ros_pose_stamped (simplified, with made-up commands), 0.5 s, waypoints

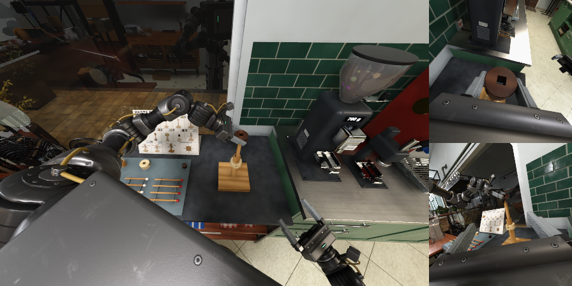R 373 -130 1092, 48 84 24, 87 -50 0, 110. L 551 135 1165, 37 -73 -57, -89 -45 0, 59. Base. Camera 119 37 1610, 58 31 -75, 47 -88 0
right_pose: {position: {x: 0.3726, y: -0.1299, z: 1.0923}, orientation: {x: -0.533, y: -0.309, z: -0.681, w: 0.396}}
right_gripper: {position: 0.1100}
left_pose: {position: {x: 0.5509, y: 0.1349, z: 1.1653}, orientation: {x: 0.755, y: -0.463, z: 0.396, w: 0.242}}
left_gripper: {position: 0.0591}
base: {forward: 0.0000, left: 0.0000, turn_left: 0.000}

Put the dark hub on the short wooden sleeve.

right_pose: {position: {x: 0.3726, y: -0.1299, z: 1.0922}, orientation: {x: -0.533, y: -0.309, z: -0.681, w: 0.396}}
left_pose: {position: {x: 0.5521, y: 0.1352, z: 1.1078}, orientation: {x: 0.760, y: -0.460, z: 0.396, w: 0.233}}
left_gripper: {position: 0.0494}
base: {forward: -0.0001, left: 0.0001, turn_left: 0.000}
